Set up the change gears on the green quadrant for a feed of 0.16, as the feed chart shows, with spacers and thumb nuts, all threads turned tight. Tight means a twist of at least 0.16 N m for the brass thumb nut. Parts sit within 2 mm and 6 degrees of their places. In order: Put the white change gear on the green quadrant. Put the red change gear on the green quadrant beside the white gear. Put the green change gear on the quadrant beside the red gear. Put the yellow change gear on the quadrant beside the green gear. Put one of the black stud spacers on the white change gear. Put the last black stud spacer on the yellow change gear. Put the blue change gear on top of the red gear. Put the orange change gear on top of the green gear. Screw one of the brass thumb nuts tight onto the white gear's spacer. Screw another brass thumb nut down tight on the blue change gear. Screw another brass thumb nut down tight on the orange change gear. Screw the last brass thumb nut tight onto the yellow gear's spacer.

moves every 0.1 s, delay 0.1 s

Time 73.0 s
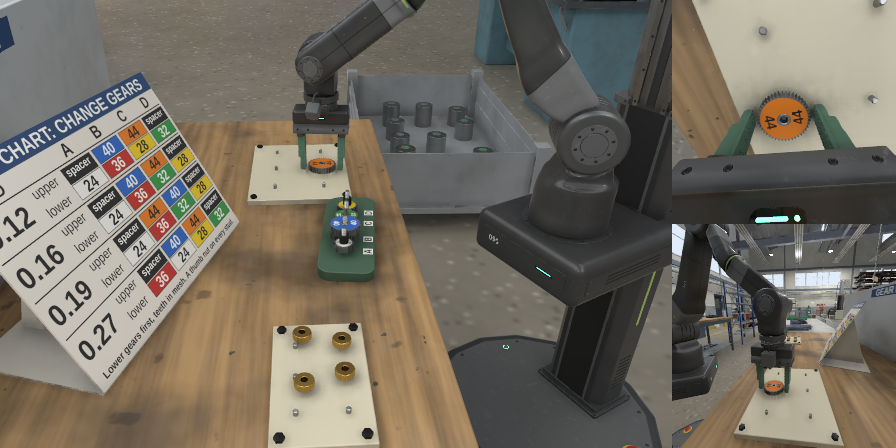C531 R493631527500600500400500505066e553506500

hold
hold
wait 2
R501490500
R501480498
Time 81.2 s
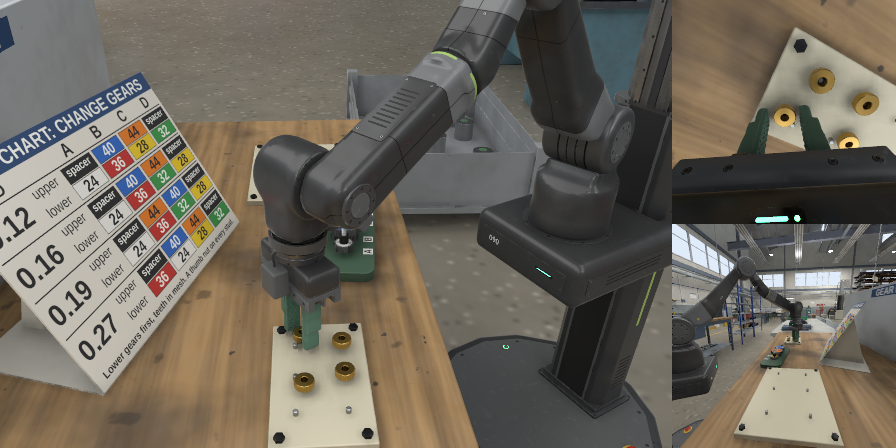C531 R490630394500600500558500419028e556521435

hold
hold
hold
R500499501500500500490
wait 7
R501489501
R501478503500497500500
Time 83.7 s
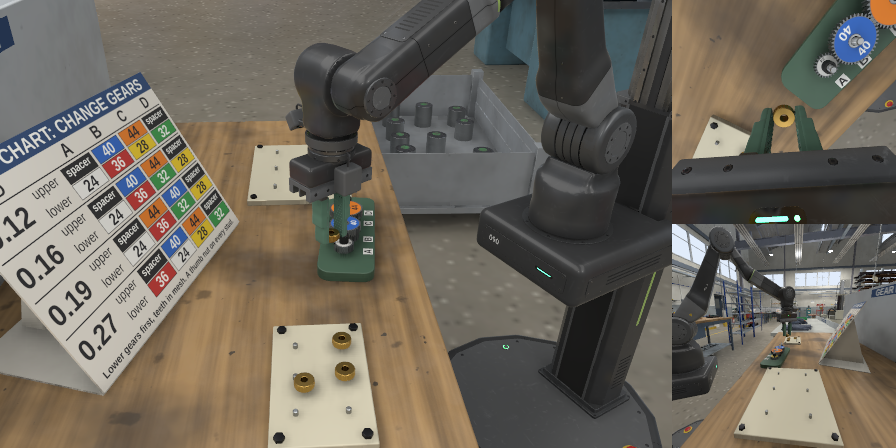C531 R500613432500600500562500579024e571500462

R510503533500468500500
R508505526500485500500
R504503515500495500500
hold
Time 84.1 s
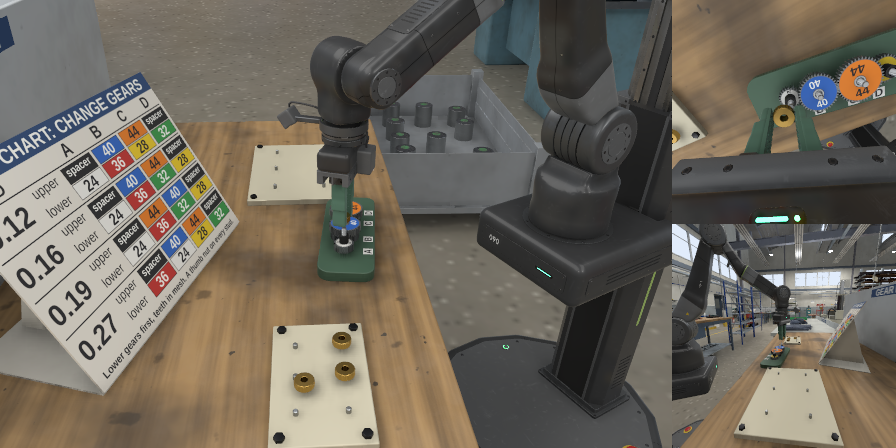C531 R504615445500600500526500597024e573498467

hold
hold
hold
R502502500
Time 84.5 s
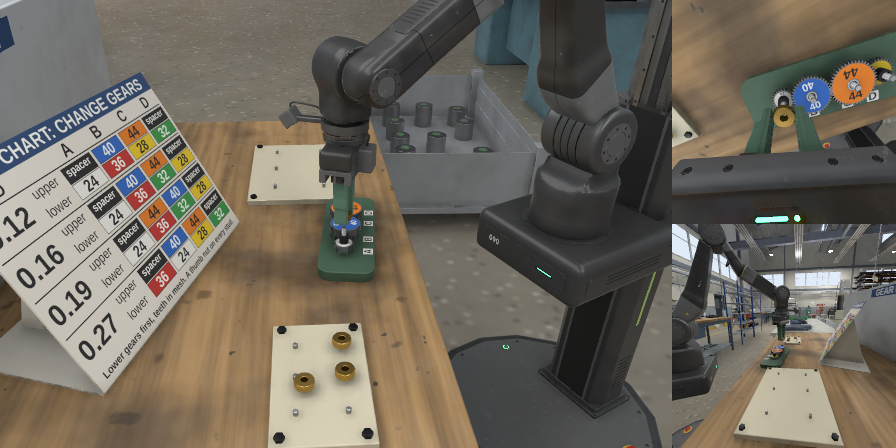C531 R504615446500600500526500597024e573498467

R502504500
R501506500
R501507500
R501507500
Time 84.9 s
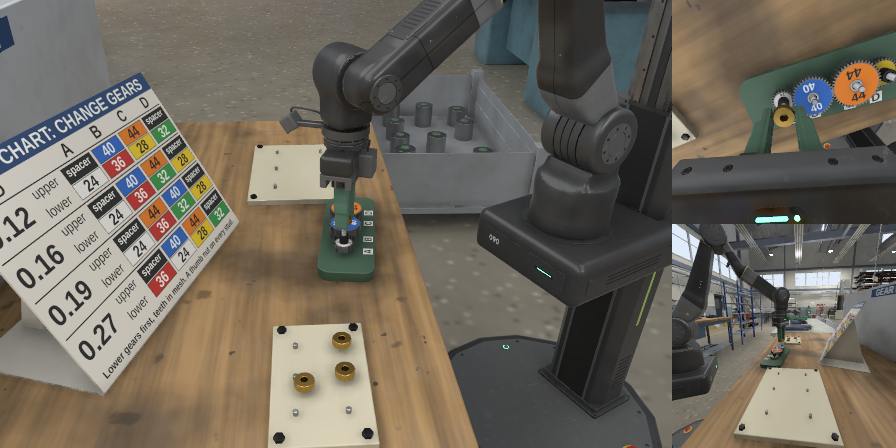C531 R504617445500600500526500597024e571498466

R501505500
R501504501
R501502501
R501501501
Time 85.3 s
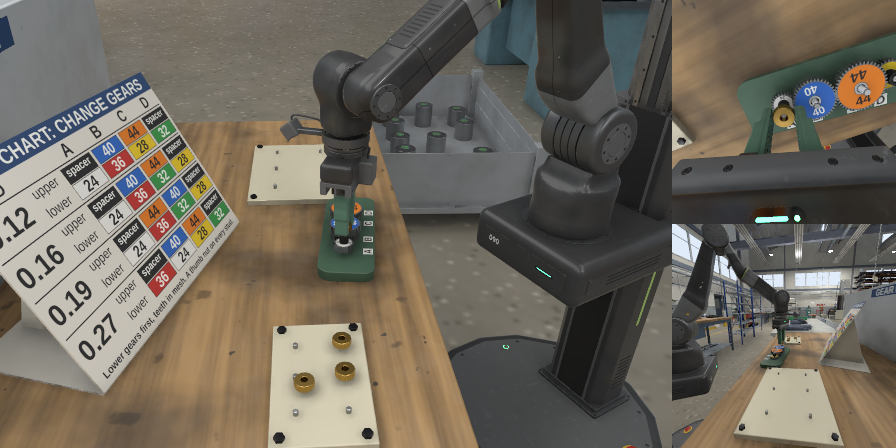C531 R504619445500600500526500597024e570499466

hold
hold
R501501500500524500500
R501501500500549500500
R501501501500557500500
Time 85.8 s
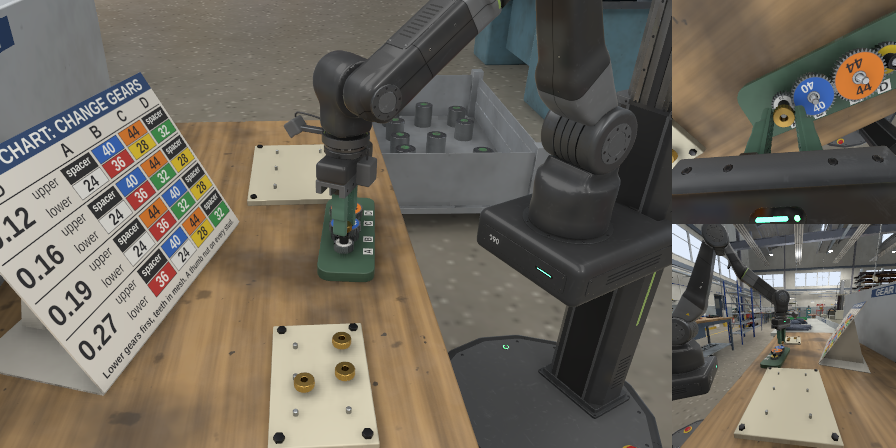C531 R504619445500600500558500581024e570499465

R501501501500558500500
R501501501500559500500
R501501501500559500500
R501501501500559500500
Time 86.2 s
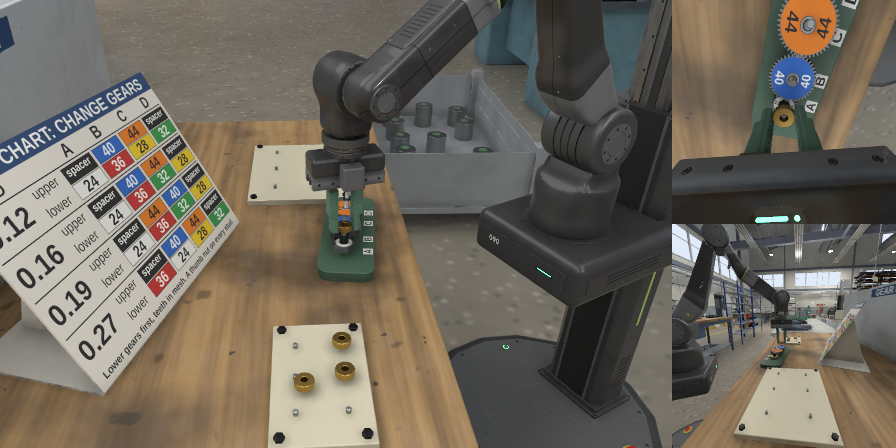C531 R504619445500600500600500507024e570499465

R501501501500559500500
R501501501500558500500
R501501501500558500500
R501501501500559500500
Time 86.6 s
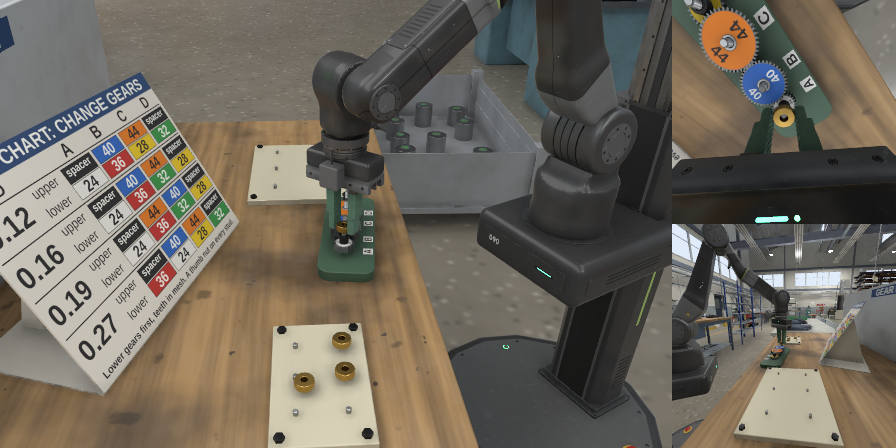C531 R504619445500600500569500427024e570499465

R501501501500559500500
R501501501500559500500
R501501501500559500500
R501501501500559500500
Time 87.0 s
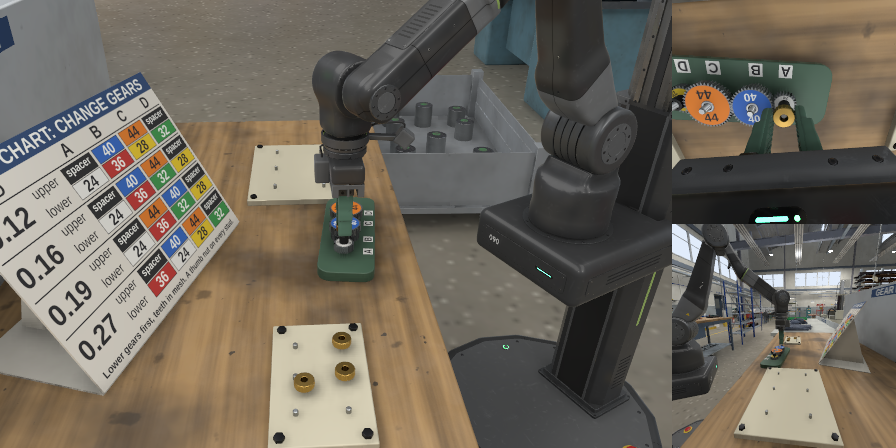C531 R504619445500600500487500401024e570499465

R501500501500558500500
R501500501500558500500
R501500501500559500500
R501500501500558500500
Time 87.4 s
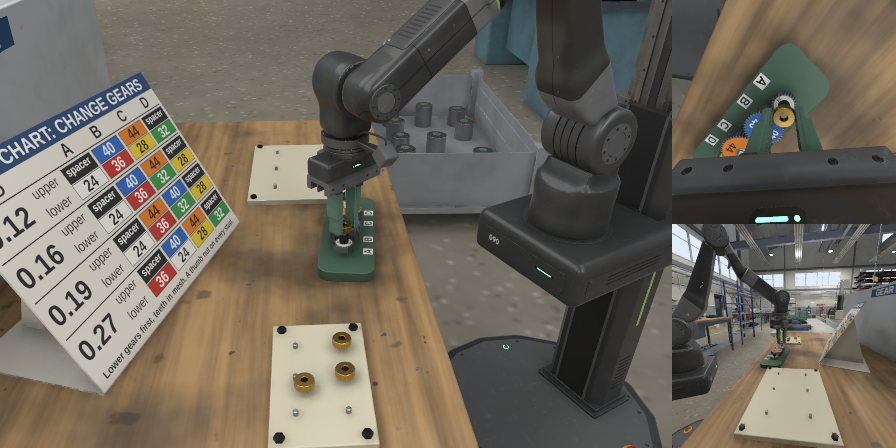C531 R504619445500600500415500448024e570499466

R501500501500558500500
R501500501500558500500
R501500501500558500500
R501500500500558500500
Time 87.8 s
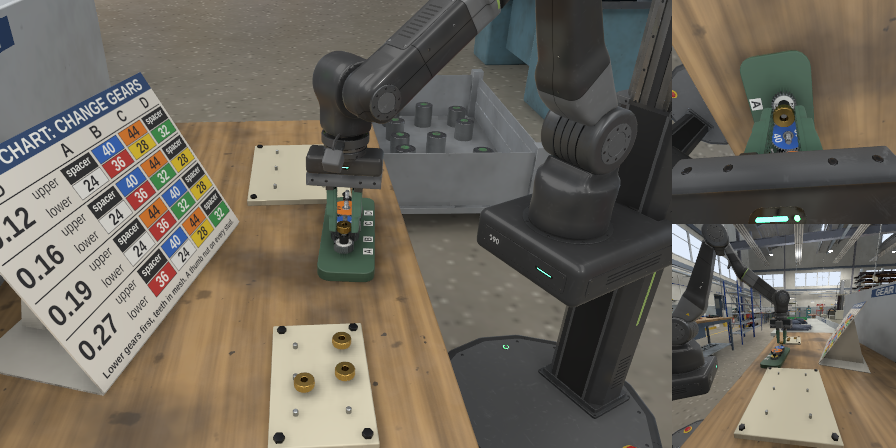C531 R504620445500600500405500533024e570499466

R501500500500554500510
R501500500500534500505
hold
hold
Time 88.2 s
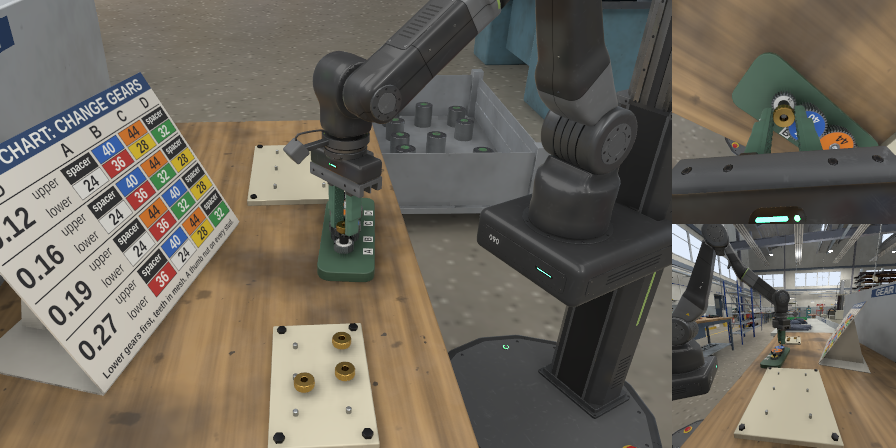C531 R504620445500600500435500576032e570499465

hold
hold
R501499501500496500500
R501500501500476500500
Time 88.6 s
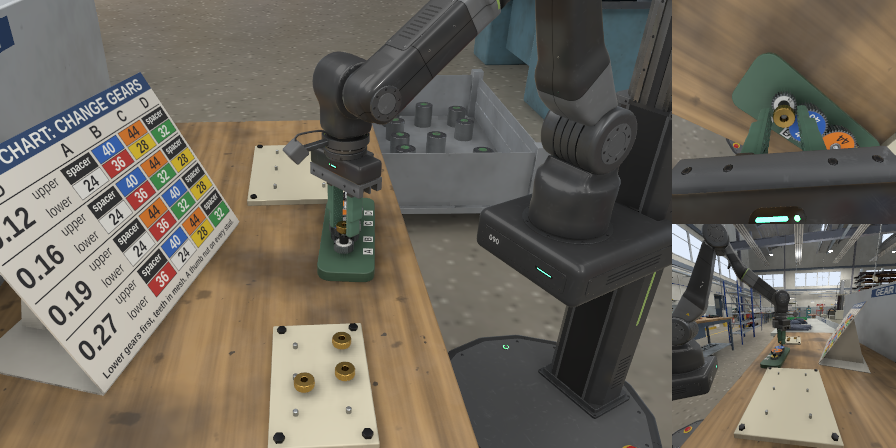C531 R504620445500600500432500574029e570499465

R501500501500454500500
R501499500500444500500
R500499500500442500500
R500499500500442500500
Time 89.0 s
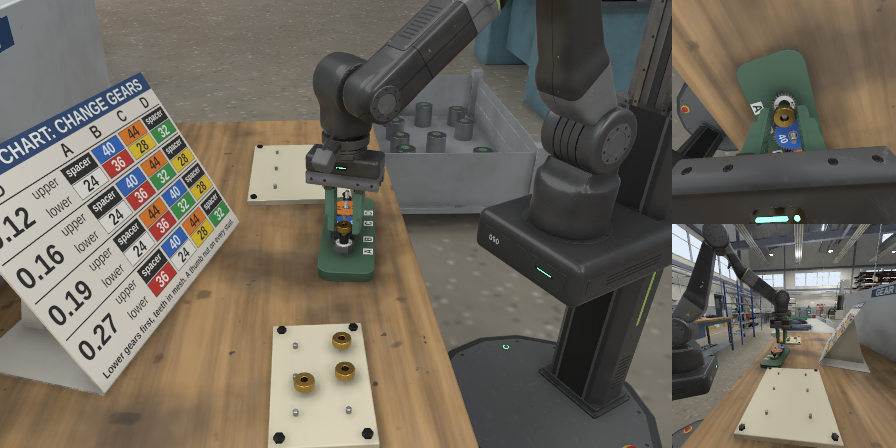C531 R504620445500600500400500505029e570499465

R501500501500442500500
R501499500500442500500
R501499500500442500500
R501499500500442500500
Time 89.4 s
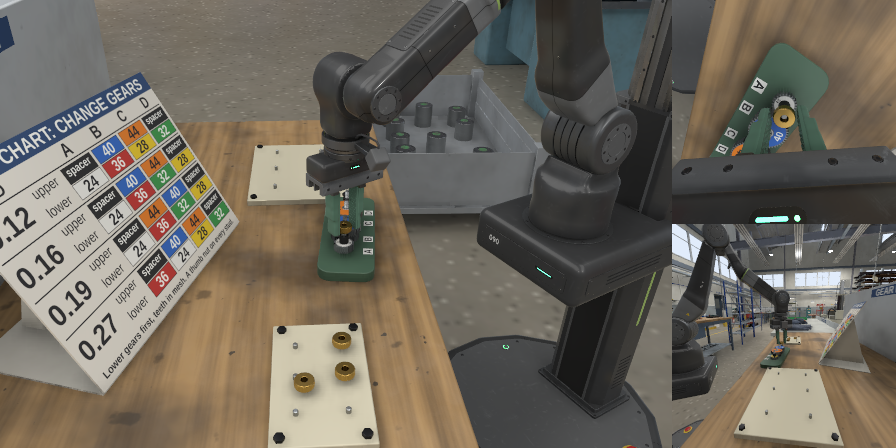C531 R504620445500600500433500426029e570499465

R501500501500442500500
R501500501500442500500
R501499501500443500500
R501499500500443500500
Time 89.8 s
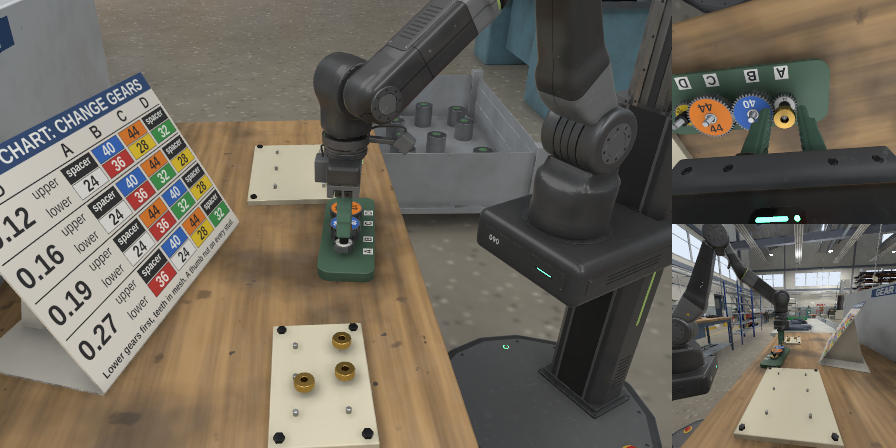C531 R504620445500600500504500400029e570499465

R501499500500442500500
R500500500500442500500
R500500501500442500500
R501499501500442500500
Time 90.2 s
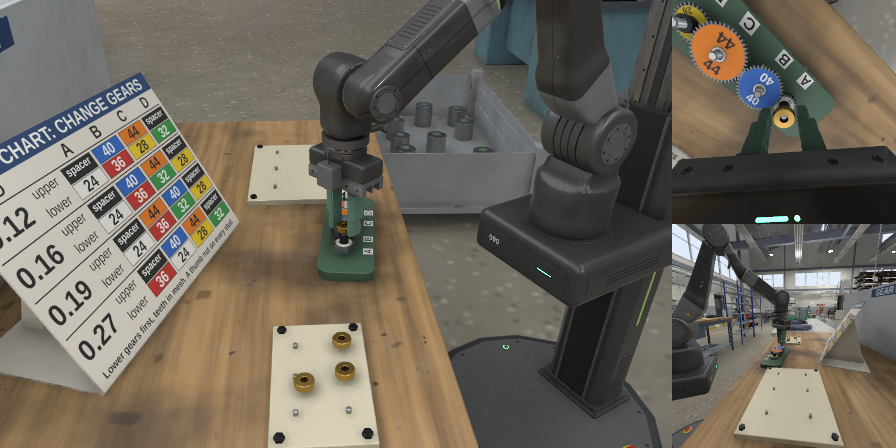C531 R504620445500600500586500449029e570499465

R501499500500442500500
R501499500500442500500
R501500500500442500500
R501499501500443501500
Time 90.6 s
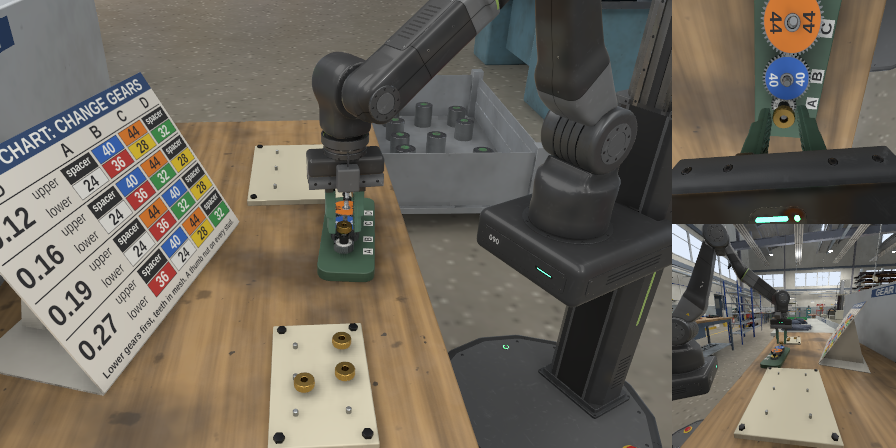C531 R504620445501600500594500534029e570499465

R501499501500443501500
R501499500500442500500
R501500500500446500487
R501500500500467500500
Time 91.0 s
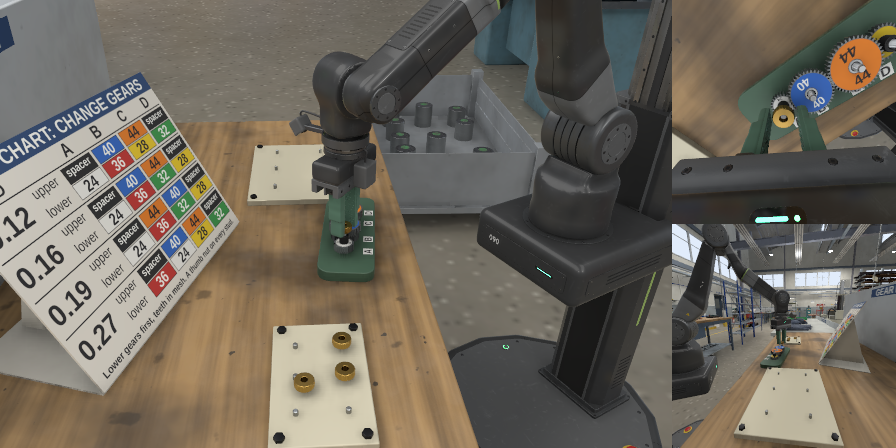C531 R504620445500600500536500593029e570499465

R501499501500488500500
hold
hold
hold
R501499501500525500500
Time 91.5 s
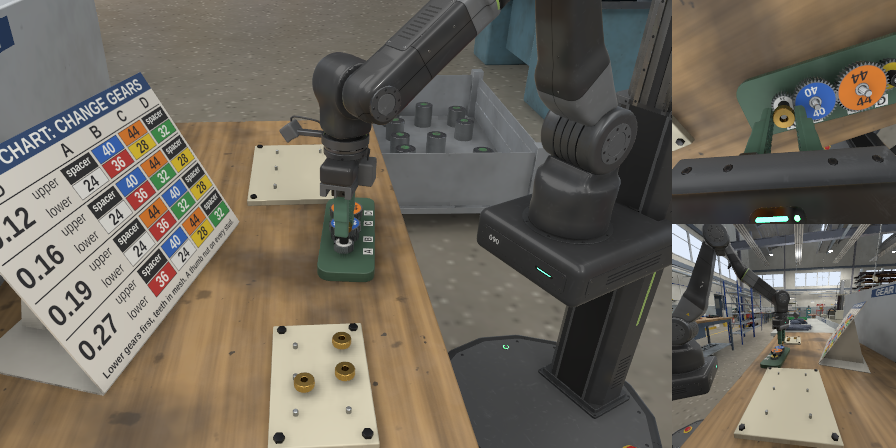C531 R504620445500600500526500597024e570499465

R501499501500550500500
R501499501500557500500
R501499501500557500500
R501499501500558500500
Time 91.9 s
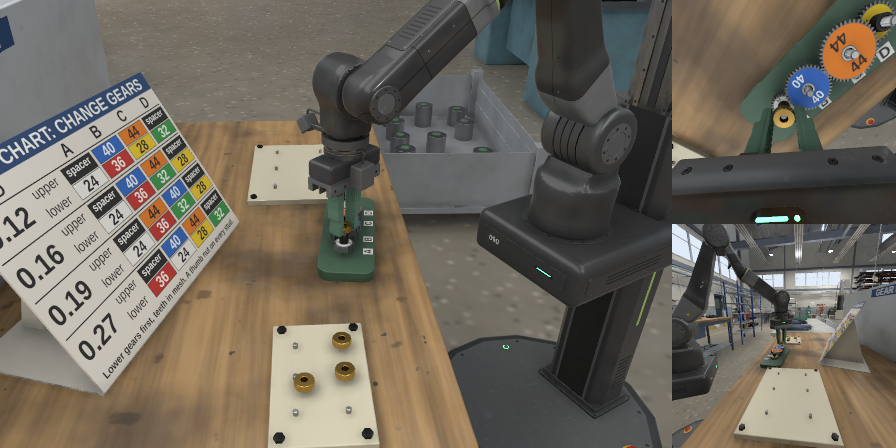C531 R504620445500600500582500558024e570499465

R501499501500558500500
R501499501500558500500
R501499501500558500500
R501499501500558500500
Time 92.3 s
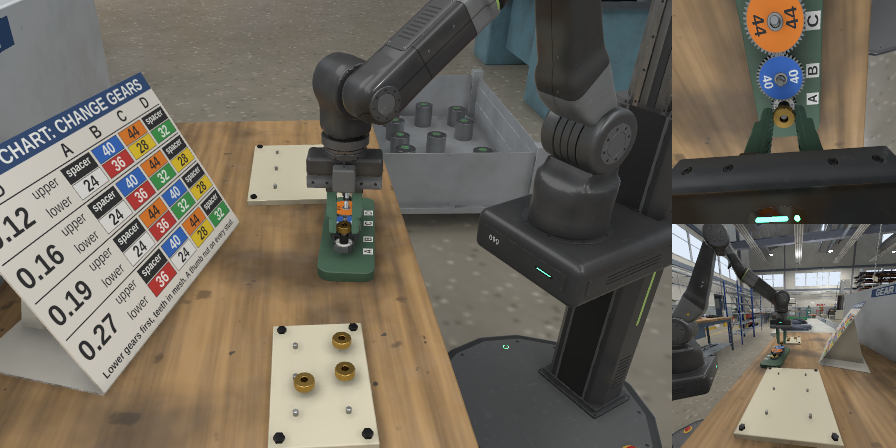C531 R504620445500600500596500473024e570499465

R501499501500558500500
R501499501500558500500
R501499501500558500500
R501499501500558500500
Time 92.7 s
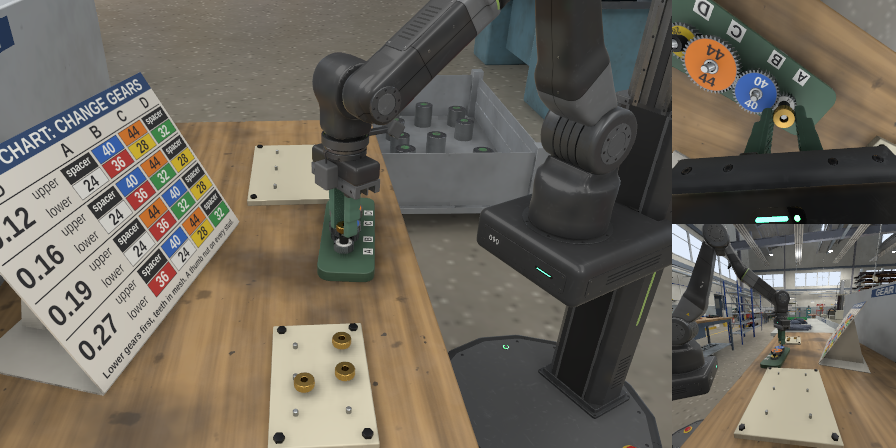C531 R504620445500600500540500409024e570499465

R501499501500558500500
R501499501500558500500
R501499501500558500500
R501499501500558500500
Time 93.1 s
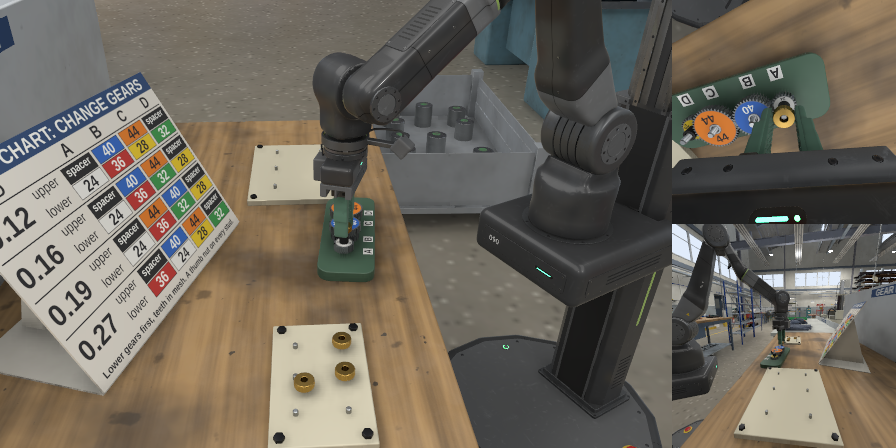C531 R504620445500600500455500411024e570499465

R501499501500558500500
R501499500500558500500
R501499500500558500500
R501499500500558500500
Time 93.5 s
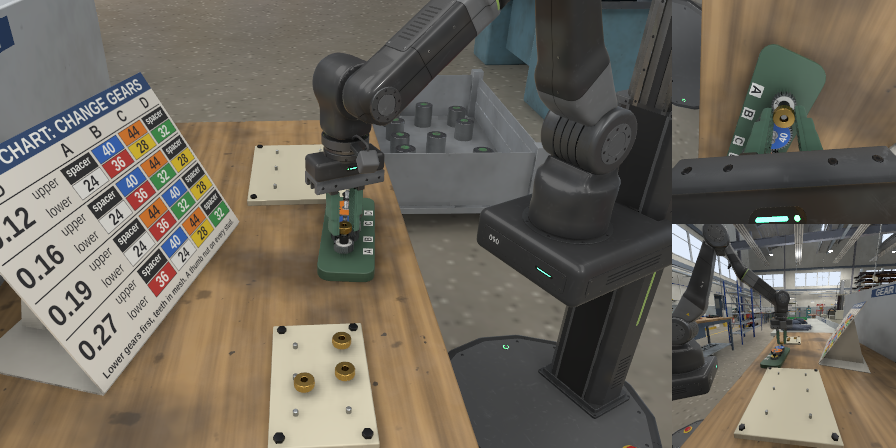C531 R504620445500600500402500479024e570499465

R501499500500558500500
R501499500500558500500
R501499500500554500510
R501499500500533500505
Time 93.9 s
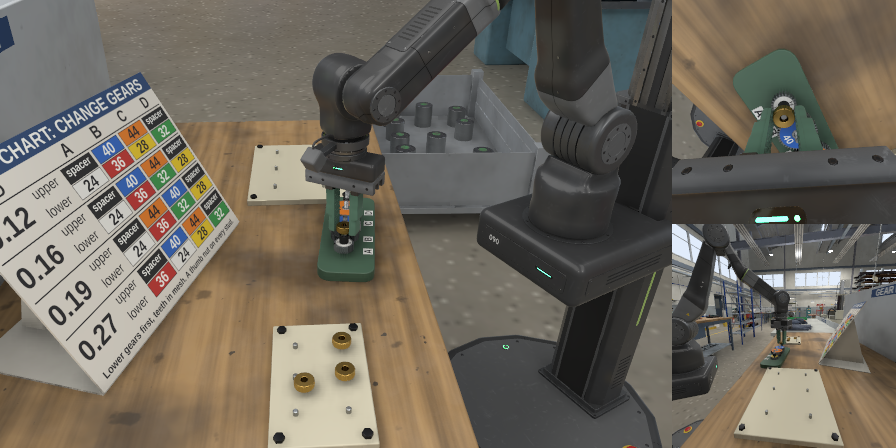C531 R504620445500600500421500561024e570499465

R501499501500511500500
hold
hold
hold
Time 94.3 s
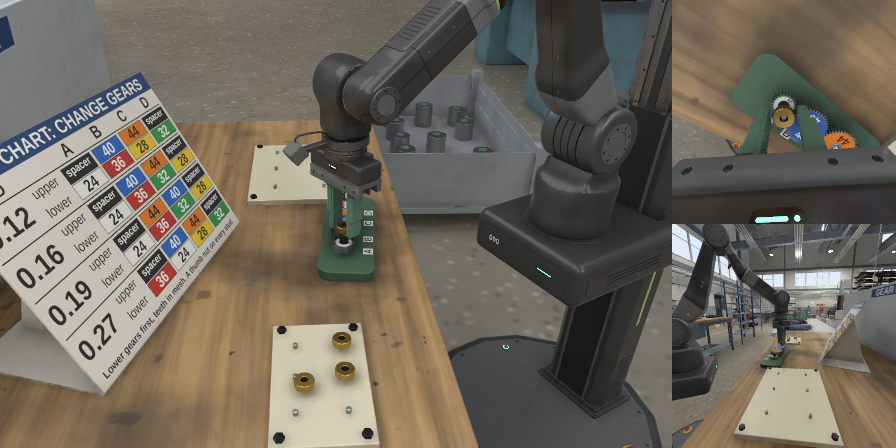C531 R504620446500600500434500575034e570499465

hold
hold
R501499500500496500500
R501499500500476500500
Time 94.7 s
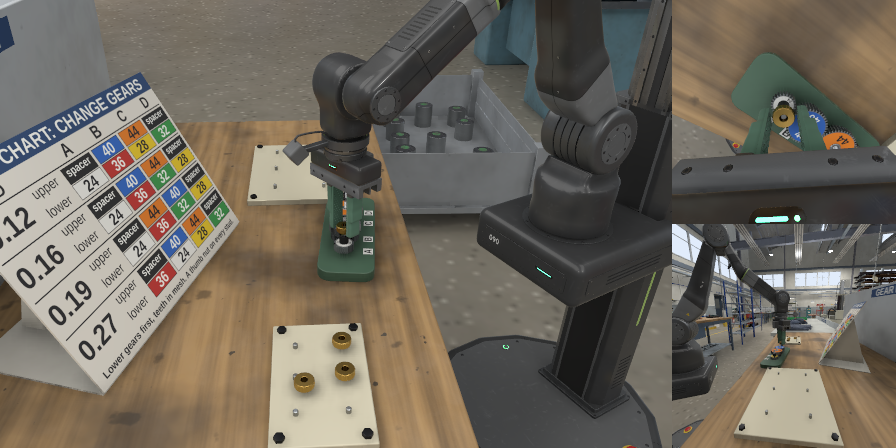C531 R504620446500600500434500575029e570499465

R501500500500454500500
R501500500500444500500
R500499501500442500500
R500499501500442500500
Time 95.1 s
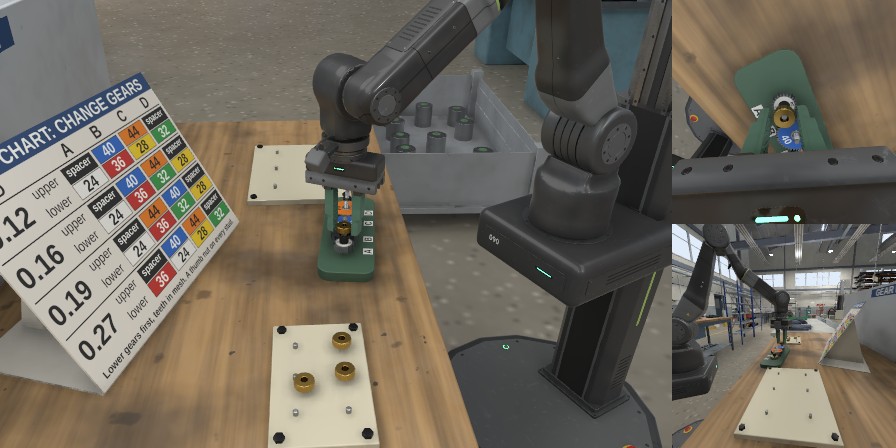C531 R504620445500600501401500516029e570499465

R501499500500442500500
R501499500500442500500
R501499501500442500500
R501500501500443500500
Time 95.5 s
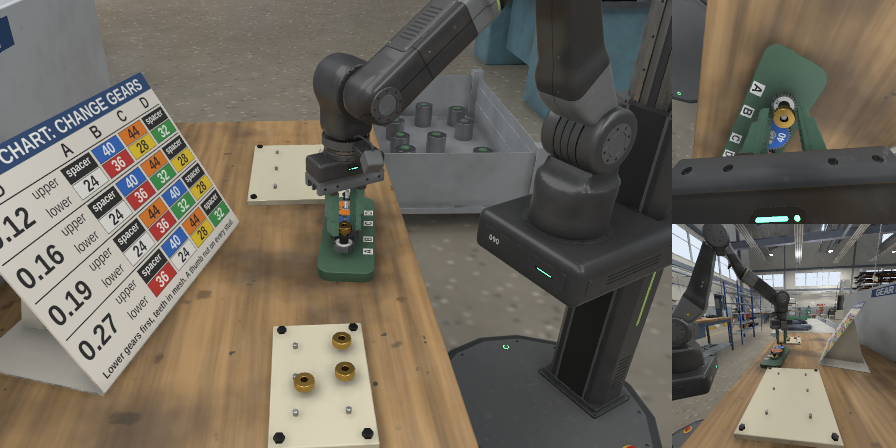C531 R504620445500600500425500434029e570499465

R501500500500443499500
R501499500500442499500
R501499500500442500500
R501499501500442500500
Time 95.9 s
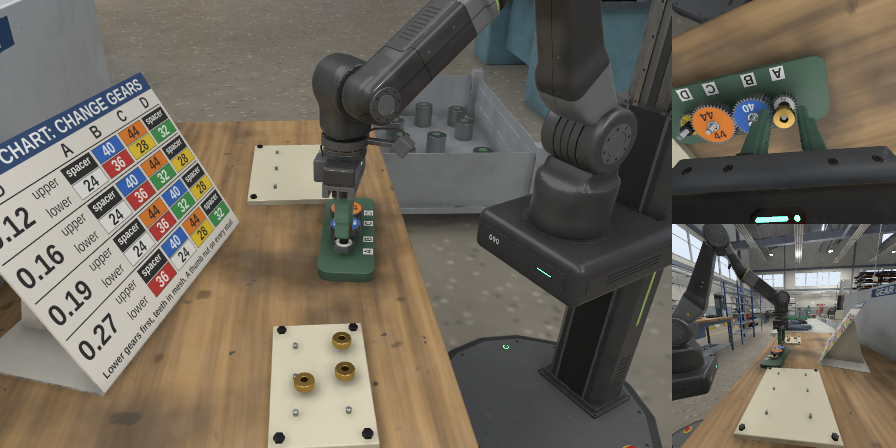C531 R504620445500600500504500400029e570499465

R501499501500442500500
R500500500500442500500
R501500500500442500500
R501499500500442500500
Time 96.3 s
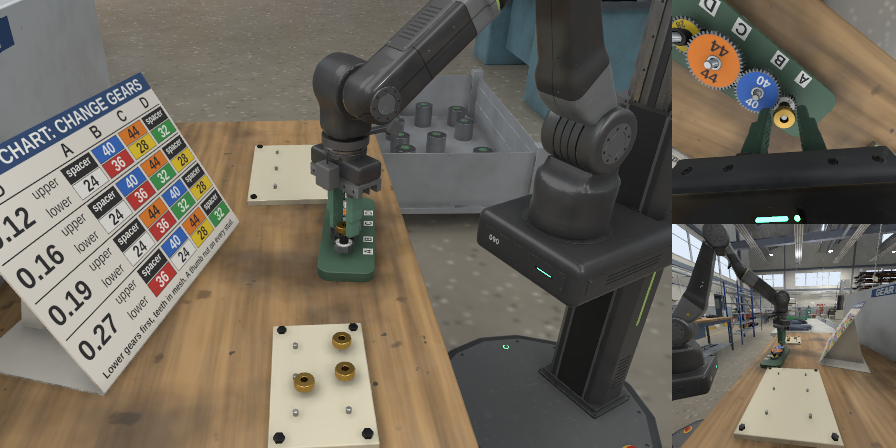C531 R504620445500600500580500440029e570499465

R501499501500442500500
R501499501500443500500
R501499501500443500500
R501499500500442500500
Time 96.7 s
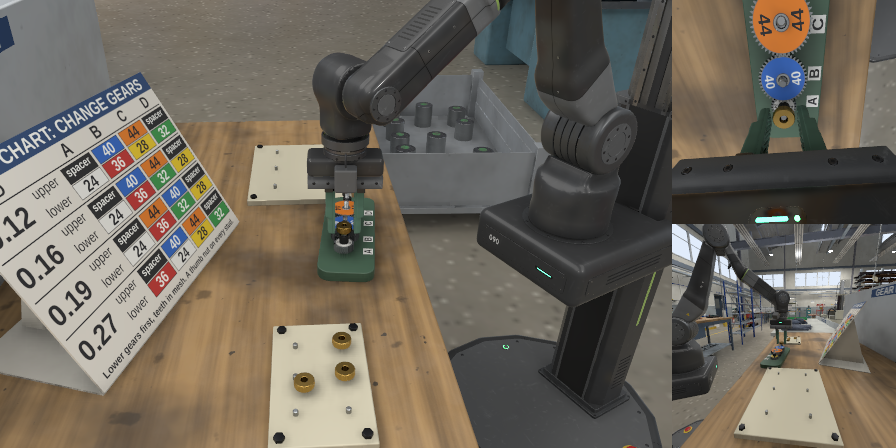C531 R504620445500600500597500523029e570499465

R501500500500442500500
R501500500500442500500
R501499501500446500487
R500499501500467500500
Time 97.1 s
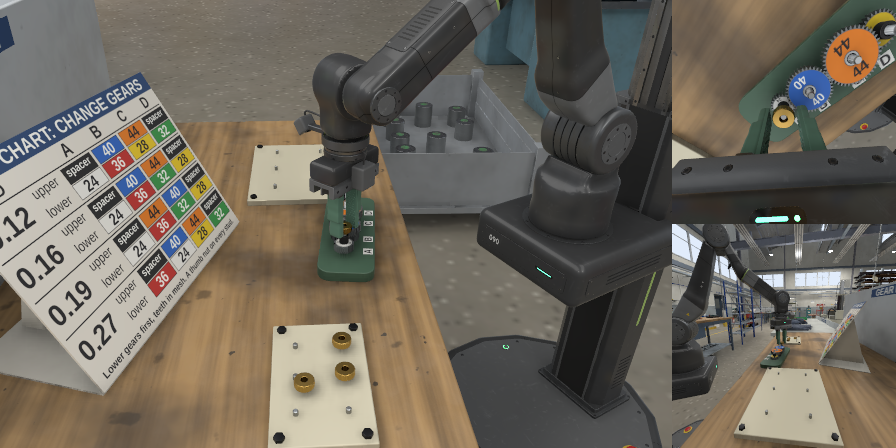C531 R504620445500600500545500590029e570499465

R500499500500489500500
hold
hold
hold
R501500501500524500500
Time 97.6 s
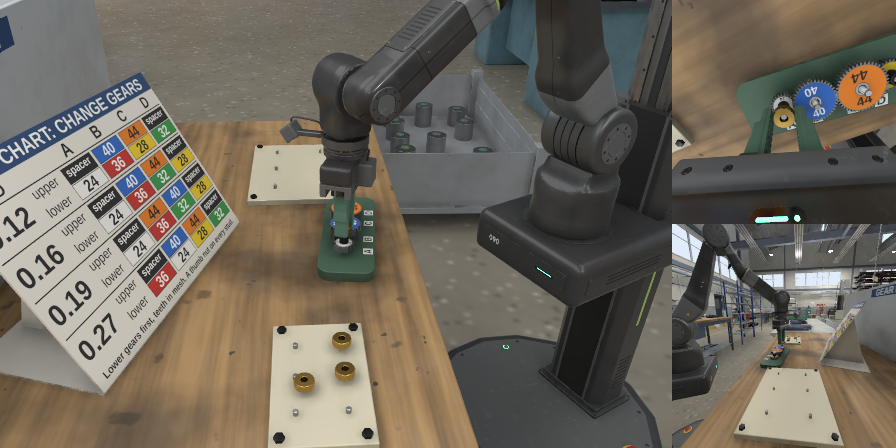C531 R504620445500600500526499596024e570499465

R501500501500549500500
R501500501500557500500
R501500501500558500500
R501500501500558501500
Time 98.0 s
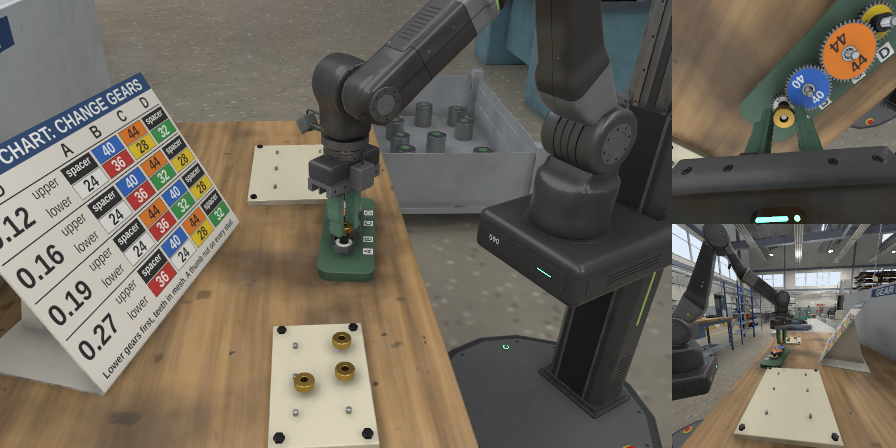C531 R504620445500600500582500557024e570499465

R501500501500558501500
R501500501500558500500
R501500501500558500500
R501500501500558500500
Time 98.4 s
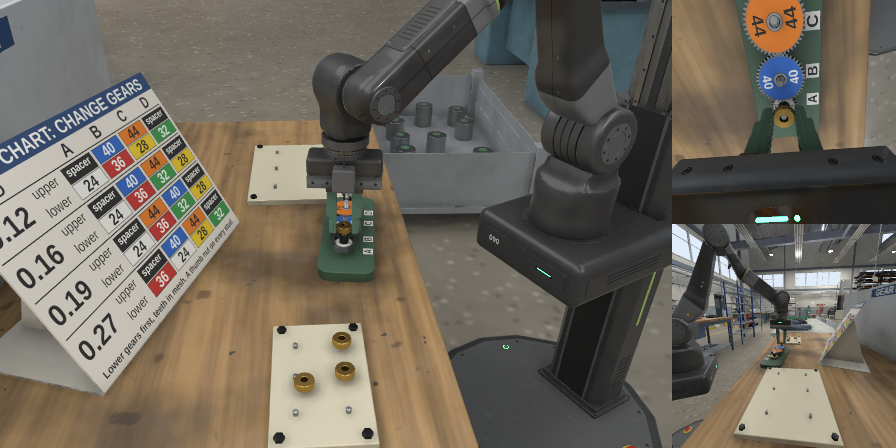C531 R504620445500600500596500473024e570499465

R501500501500558500500
R501500501500558500500
R501500501500558500500
R501500501500558500500
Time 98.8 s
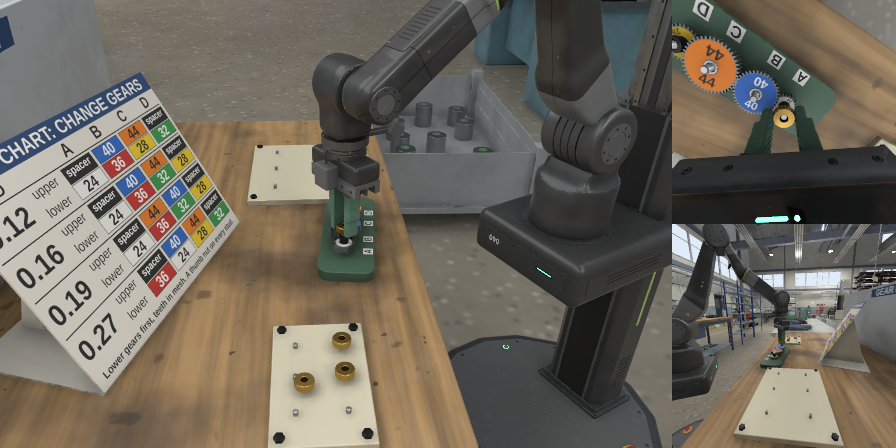C531 R504620445500600500540500408024e570499465

R501500501500558500500
R501500501500558500500
R501500501500558500500
R501500501500557500500
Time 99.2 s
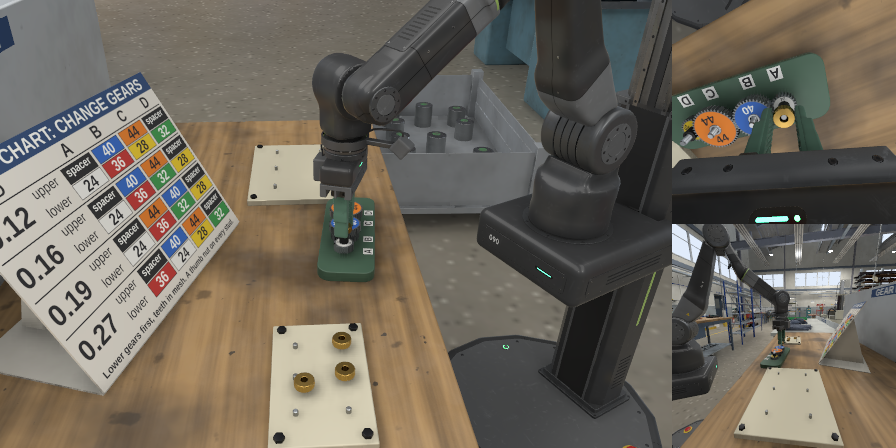C531 R504620445500600500454500411024e570499465

R501500501500557500500
R501500500500558500500
R501500500500558500500
R501500500500558500500
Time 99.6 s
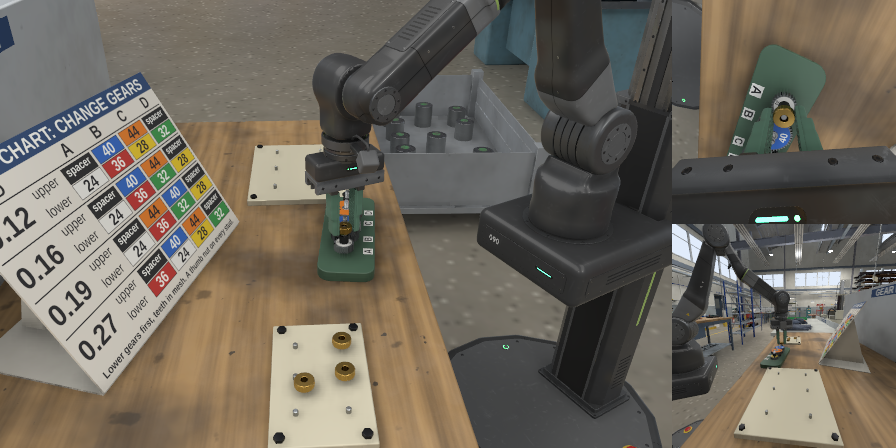C531 R504620445500600500402500478024e570499465

R501500500500558500500
R501500501500558500500
R501500501500554500510
R501500501500533500505
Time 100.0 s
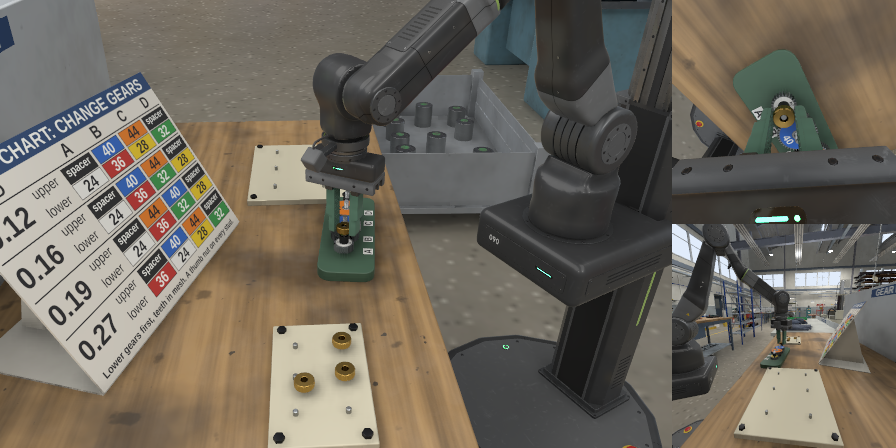C531 R504620445500600500421500561024e570499465

R501500500500512500500
hold
hold
hold
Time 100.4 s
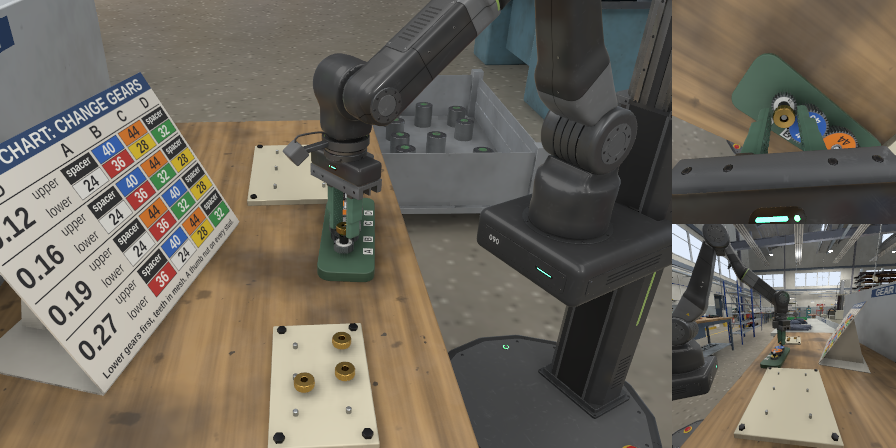C531 R504620445500600500435500576029e570499465

R501499501500495500500
R501499501500475500500
R500499500500454500500
R500499500500444500500
